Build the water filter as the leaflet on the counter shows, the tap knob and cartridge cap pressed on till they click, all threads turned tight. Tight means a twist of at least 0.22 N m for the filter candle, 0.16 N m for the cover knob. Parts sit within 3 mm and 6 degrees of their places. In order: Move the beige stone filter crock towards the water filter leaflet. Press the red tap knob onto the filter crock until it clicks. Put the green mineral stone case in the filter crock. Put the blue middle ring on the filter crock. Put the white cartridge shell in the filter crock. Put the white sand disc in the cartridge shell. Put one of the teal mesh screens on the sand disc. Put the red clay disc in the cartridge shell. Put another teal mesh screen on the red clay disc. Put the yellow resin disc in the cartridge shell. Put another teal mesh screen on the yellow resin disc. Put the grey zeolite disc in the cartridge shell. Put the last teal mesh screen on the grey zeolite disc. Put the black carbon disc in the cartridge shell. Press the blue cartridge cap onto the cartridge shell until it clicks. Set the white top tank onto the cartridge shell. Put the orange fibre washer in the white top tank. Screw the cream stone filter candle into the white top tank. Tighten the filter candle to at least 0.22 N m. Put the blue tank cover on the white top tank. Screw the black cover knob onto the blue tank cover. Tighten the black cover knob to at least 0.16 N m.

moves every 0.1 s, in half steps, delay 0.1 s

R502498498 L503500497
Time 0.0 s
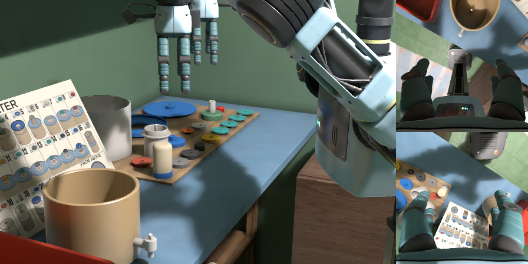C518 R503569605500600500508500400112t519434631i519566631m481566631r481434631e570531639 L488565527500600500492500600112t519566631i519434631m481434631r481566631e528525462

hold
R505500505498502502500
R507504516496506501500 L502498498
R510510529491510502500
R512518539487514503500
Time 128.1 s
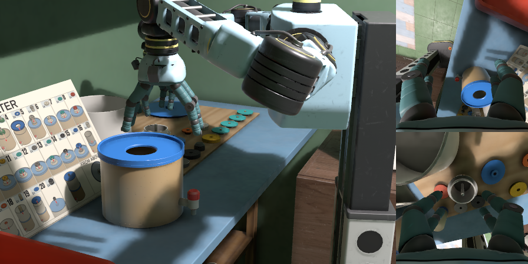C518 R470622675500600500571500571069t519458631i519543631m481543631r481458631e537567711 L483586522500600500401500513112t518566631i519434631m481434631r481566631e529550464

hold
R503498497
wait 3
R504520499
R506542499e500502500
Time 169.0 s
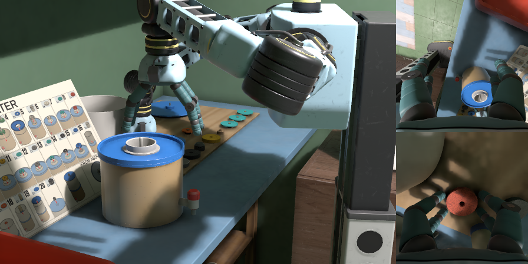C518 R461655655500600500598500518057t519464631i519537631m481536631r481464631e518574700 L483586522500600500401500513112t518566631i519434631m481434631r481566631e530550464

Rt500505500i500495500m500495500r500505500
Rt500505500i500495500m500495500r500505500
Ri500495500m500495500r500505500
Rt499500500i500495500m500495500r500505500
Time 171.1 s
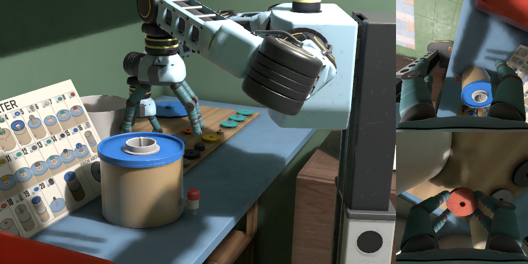C518 R461640655500600500598500518039t519472631i519527631m481528631r481475630e520569702 L483586522500600500401500513112t518566631i519434631m481434631r481566631e530550464

R503404488
R506408464e485468493
R508414438e466464478
R510428408e451470462
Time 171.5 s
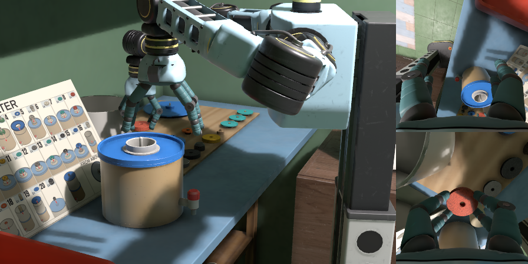C518 R461626652500600500598500518039t519472631i519527631m481528631r481475630e520565703 L483586522500600500401500513112t518566631i519434631m481434631r481566631e530550464

R511440386
R512450374
R513456368
R513458366
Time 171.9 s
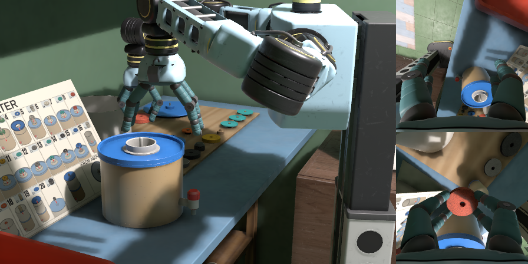C518 R463616635500600500598500518040t519472631i519528631m481528631r481473631e512560696 L483586522500600500401500513112t518566631i519434631m481434631r481566631e529550464

R513460366
R514464364
R516468364
R516472364
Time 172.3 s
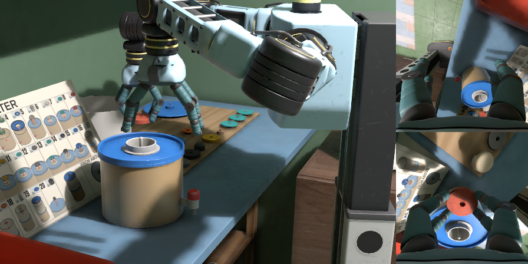C518 R465610613500600500598500518041t519472631i519529631m481528631r481473631e501558683 L483586522500600500401500513112t518566631i519434631m481434631r481566631e530550464

R515474366
R514478382
R511484402
R509490432
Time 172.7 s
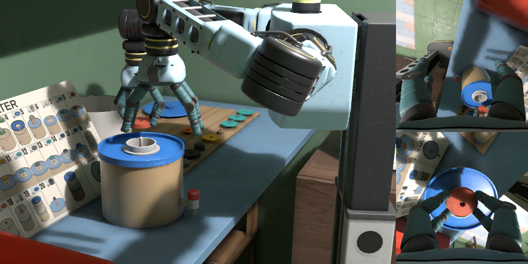C518 R467606592501600501598499518041t519472631i519529631m481528631r481473631e493556665 L483586522500600500401500513112t518566631i519434631m481434631r481566631e530550464

R507494459
R504496480
R502498492
hold
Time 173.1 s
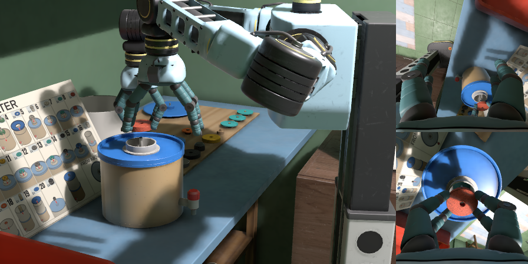C518 R467605585501600500598499518041t519472631i519529631m481528631r481473631e491555657 L483586522500600500401500513112t518566631i519434631m481434631r481566631e529550464

hold
hold
R504498501
Ri501488497m501487497r501511498
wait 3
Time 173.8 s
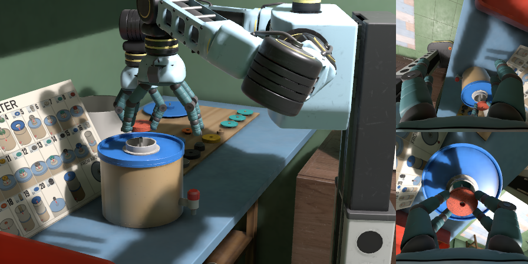C518 R467605584500600500598500518041t519472631i519529631m481527631r481473631e491555657 L483586522500600500401500513112t518566631i519434631m481434631r481566631e530550464

R503498505
hold
hold
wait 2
R502516500
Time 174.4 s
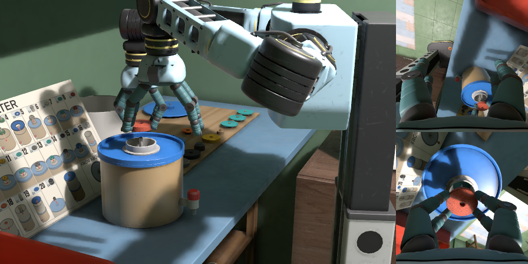C518 R468605585500600500598500518041t519472631i519529631m481527631r481473631e491555657 L483586522500600500401500513112t518566631i519434631m481434631r481566631e530550464

R502532500502500502500
R502540500i501488497m501487497r501512497
R504536501
R502530502500500500500
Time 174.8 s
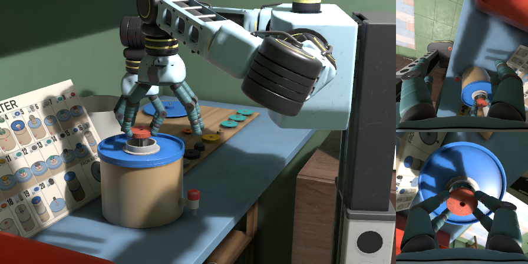C518 R467610584500600500598500518041t519472631i519529631m481527631r481473631e491557657 L483586522500600500401500513112t518566631i519434631m481434631r481566631e530550464

R503524503t499506499i501491498m501490498r501509498
R503516503t500502500i500497500m500497500r500503500
Rt500499500i500501500m500501500r500499500
Rt500497500i500503500m500503500r500497500
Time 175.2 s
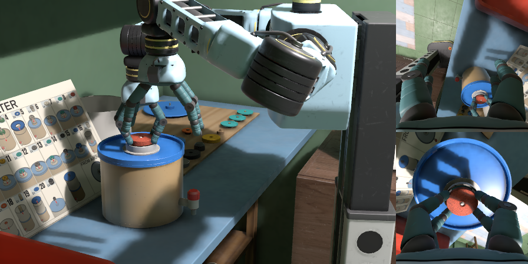C518 R467613584500600501598500518042t519472631i519530631m481528631r481473631e491559657 L483586522500600500401500513112t518566631i519434631m481434631r481566631e530550464

R502502502t500495500i500504500m500505500r500495500
hold
Rr500496500
Rr500497500
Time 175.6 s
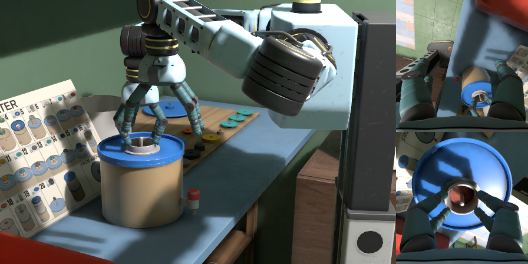C518 R467614584500600500598500518050t520467631i519533631m481532631r481469631e491559657 L483586522500600500401500513112t518566631i519434631m481434631r481566631e530550464

hold
hold
R504476511t499497500i500503500m500504500r500496500
R507458526
R512460564t499497500i500503500
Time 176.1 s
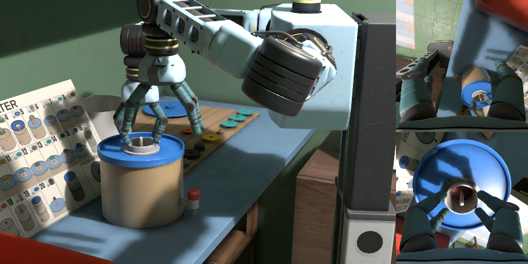C518 R467612585500600501598500518053t519466631i519535631m481534631r481466631e491559657 L483586522500600500401500513112t518566631i519434631m481434631r481566631e530550464

R520478605
R523498634
R527510647
R526518649
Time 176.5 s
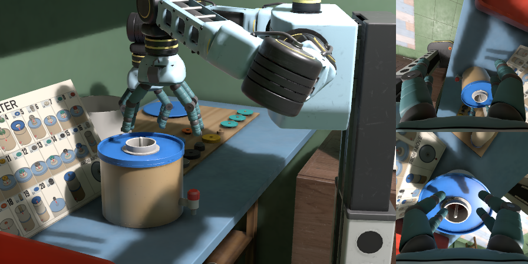C518 R470609600499600500598501518057t518464631i519537631m481537631r481464631e495557670 L483586522500600501401500513112t518566631i519434631m481434631r481566631e530550464

R529524648e576508617
R535526645e589510616
R544528643e601510608
R553528641500500498500e611514600
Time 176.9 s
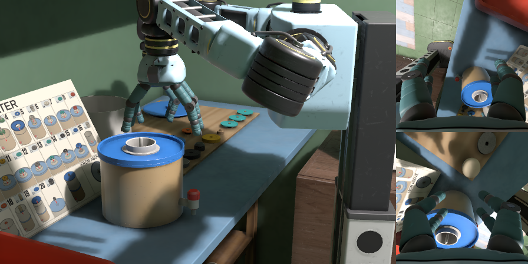C518 R474612624499600500598501518057t518463631i519537631m481537631r481464631e506559690 L483586522500600501401500513112t518566631i519434631m481434631r481566631e530550464

R559530640e623512591
R561530639e634510581
R566530637
R566530636
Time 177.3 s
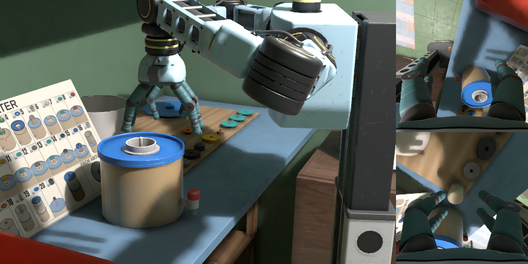C518 R482617646499600499598501518057t518463631i519537631m481537631r481464631e525560706 L483586522500600501401500513112t518566631i519434631m481434631r481566631e530550464

R567530634
R567530634
R566530636
R566530636
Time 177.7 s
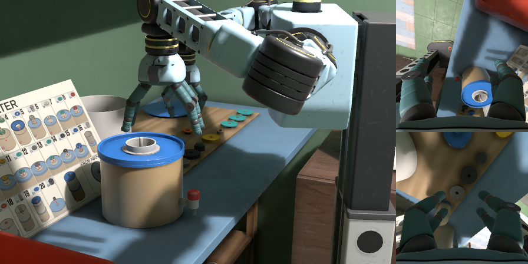C518 R492622667499600499598501518057t518463631i519537631m481537631r481464631e550561714 L483586522500600501401500513112t518566631i519434631m481434631r481566631e530550464

R566530636
R564530635e618494483
R565530633e605498478
R565528633
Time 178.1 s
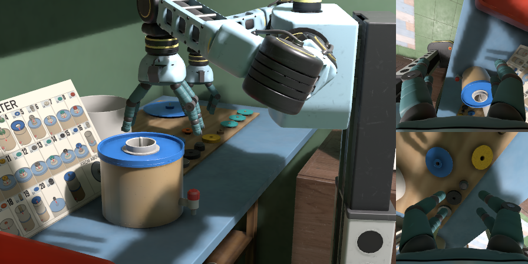C518 R502627689499600499598501518057t518463631i519537631m481537631r481464631e572560714 L483586522500600500401500513112t518566631i519434631m481434631r481566631e529550464

R565528633
R567530634
R567530634e546496479
R565528633e539500482
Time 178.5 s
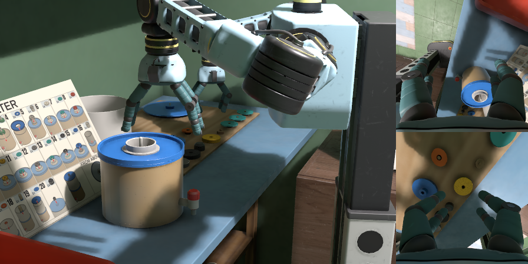C518 R512632711499600499598501518057t518463631i519537631m481537631r481464631e585559710 L483586522500600500401500513112t518566631i519434631m481434631r481566631e529550464

R565528633e523502489
R564528629e514502493
R559526622e504506499
R548520597
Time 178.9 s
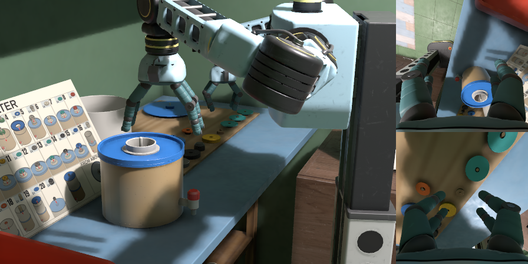C518 R522636732500600499598500518057t518463631i519537631m481537631r481464631e590559707 L483586522500600500401500513112t518566631i519434631m481434631r481566631e529549464

R533514571
R521508542
R511504523
R506500510
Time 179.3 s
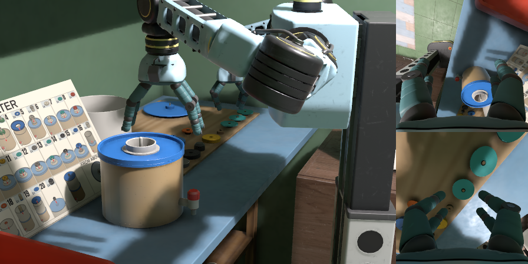C518 R527639743500600500598500518057t518463631i519537631m481537631r481464631e590560707 L483586522500600500401500513112t518566631i519434631m481434631r481566631e529549464

R503500503500500500500
R502498500
hold
hold
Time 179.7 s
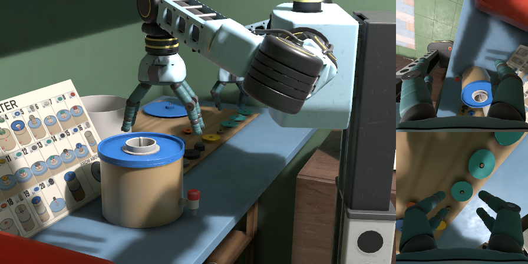C518 R527639744500600500598500518057t518463631i519537631m481537631r481464631e590560708 L483586522500600500401500513112t518566631i519434631m481434631r481566631e529549464

hold
hold
R501498496
hold
R501498496
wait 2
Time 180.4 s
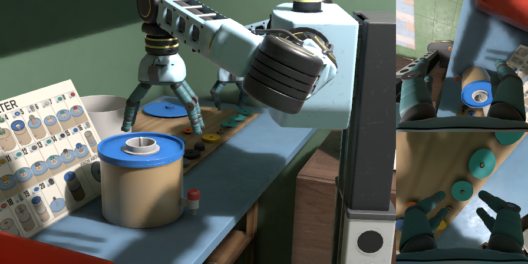C518 R527639744500600500598500518057t518463631i519537631m481537631r481464631e590560708 L483586522500600500401500513112t518566631i519434631m481434631r481566631e529549464

hold
R503520497
R503542497
R503564497
R503574497502500498500
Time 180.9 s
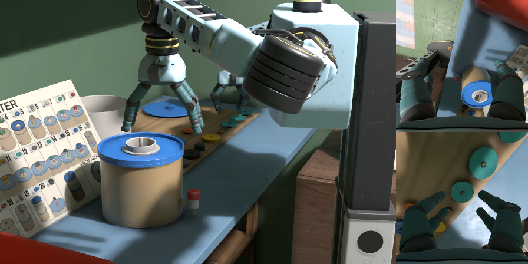C518 R527643744500600500598500518057t518463631i519537631m481537631r481464631e589560708 L483586522500600500401500513112t518566631i519434631m481434631r481566631e529549464

R502566498
R502552498
R504530499
hold
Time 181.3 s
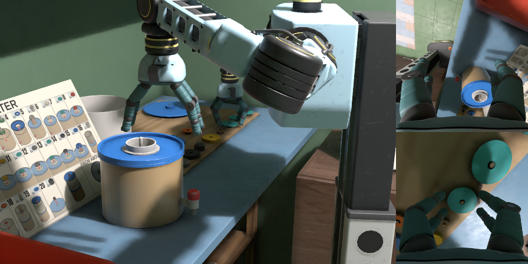C518 R527653744501600500598499518057t518463631i519537631m481537631r481464631e585561710 L483586522500600500401500513112t518566631i519434631m481434631r481566631e529549464

hold
R502500498t500505500i500495500m500495500r500505500
hold
Rt500505500i500495500m500495500
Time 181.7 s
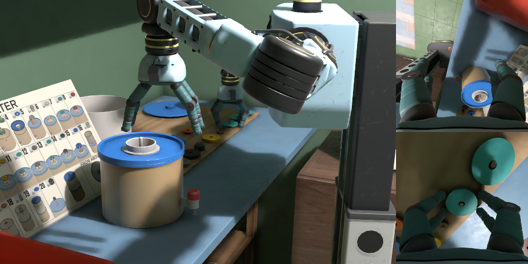C518 R528654744500600500598499518054t518465631i519535631m481535631r481465631e584561710 L483586522500600500401500513112t518566631i519434631m481434631r481566631e529549464

Rt500505500i500495500m500495500r500505500
Rt500505500i500495500m500495500r500505500
Rt500505500i500495500m500495500r500505500
Rt500499500i500499500m500499500r500505500
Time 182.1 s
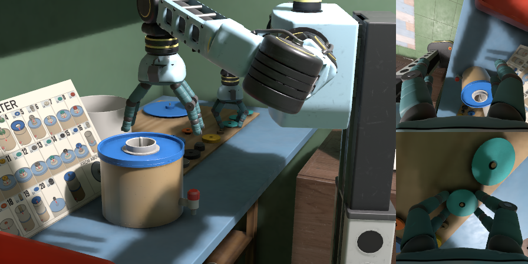C518 R527654744500600501598499518043t518471631i519530631m481530631r481470631e584561710 L483586522500600500401500513112t518566631i519434631m481434631r481566631e529549464

Rt500502500i500496500m500496500r500503500
Rt500506499i500491498m500491498r500507499
Rt500510498i500486497m500486497r500512497
Rm500486497r500513497
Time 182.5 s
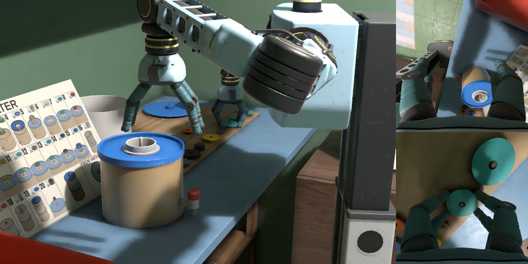C518 R527654744500600501598499518041t519472631i519529631m481529631r481471631e584561710 L483586522500600500401500513112t518566631i519434631m481434631r481566631e529549464

Rm500487497
hold
Ri500487497
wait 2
R499474494e513504495
R495450487
R479438456
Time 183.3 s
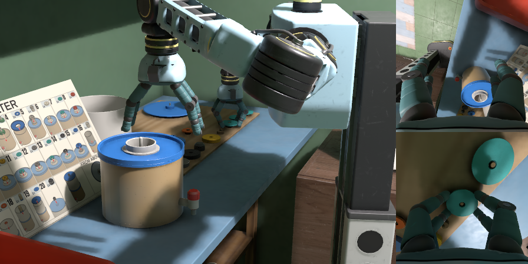C518 R527653743500600501598499518040t519472631i519528631m481528631r481472631e585561710 L483586522500600500401500513112t518566631i519434631m481434631r481566631e529549464

R462440422
R448450394e507494497
R441456378e496496501
R438460374e486504507
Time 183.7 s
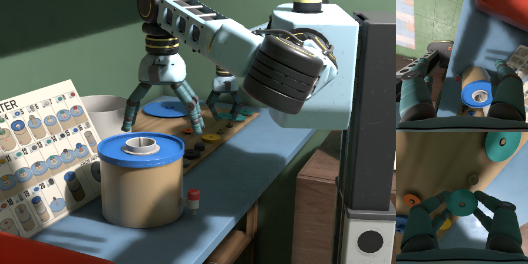C518 R521644732500600501598499518040t519472631i519528631m481528631r481472631e588560708 L483586522500600500401500513112t518566631i519434631m481434631r481566631e529550464

R436462371498500502500
R436462371
R437462369
R437462369
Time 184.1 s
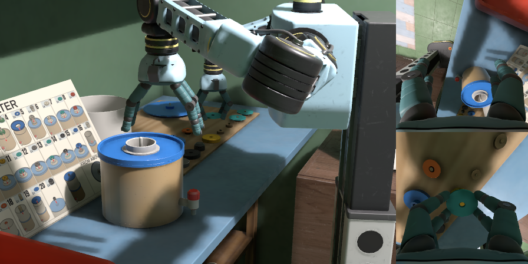C518 R511638712500600501598500518040t519472631i519528631m481528631r481472631e585560710 L483586522500600500401500513112t518566631i519434631m481434631r481566631e529549464

R439462370
R439462370
R439462370
R441462370
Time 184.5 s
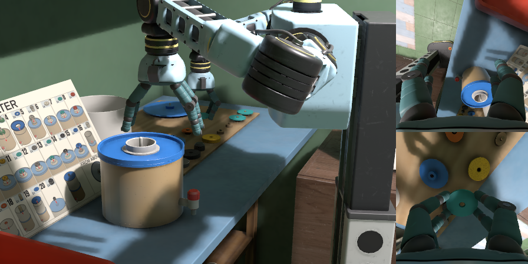C518 R501632691500600501598500518040t519472631i519528631m481528631r481472631e574560713 L483586522500600500401500513112t518566631i519434631m481434631r481566631e529549464

R443464369
R447464367
R450462366e365500489
R452462366e364496478
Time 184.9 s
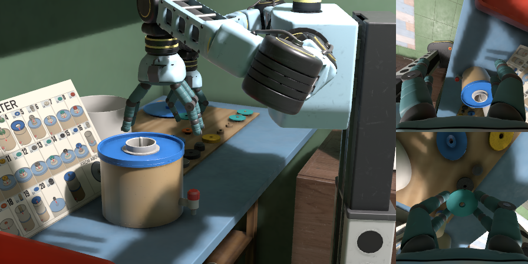C518 R492626670500600501598500518040t519472631i519528631m481528631r481472631e555562715 L483586522500600500401500513112t518566631i519434631m481434631r481566631e529550464

R456462365e359490463
R460464364e363490451
R463462363e368484440
R463462363
